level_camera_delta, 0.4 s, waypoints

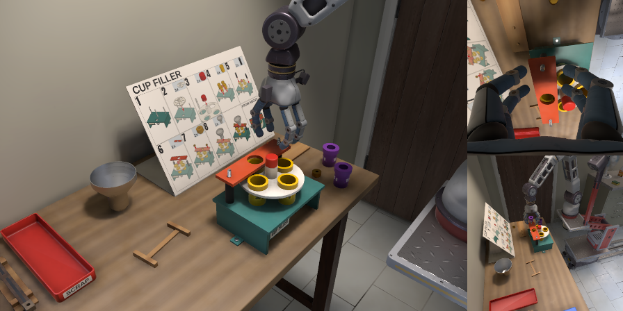R 98 478 821, -1 100 -1, 67 0 -74, 56, tips 19 -36 146, 18 36 146, -18 37 146, -18 -36 146. Base. Camera 657, 0 55 84, 100 1 0

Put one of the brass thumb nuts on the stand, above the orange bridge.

R571518548500528499501t500500500i500500500m500500500r500500500 B500500500
